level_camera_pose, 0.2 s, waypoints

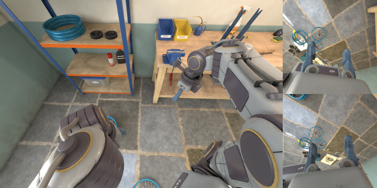R 176 372 243, 0 100 0, 74 0 67, 72. L -95 359 49, 0 100 0, 74 0 67, 72. Base. Camera 1520, 0 84 54, 100 0 0
R544593311500600500574500567072 L476590262500600500574500567072 B500500500

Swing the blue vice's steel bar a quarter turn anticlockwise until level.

B496493517
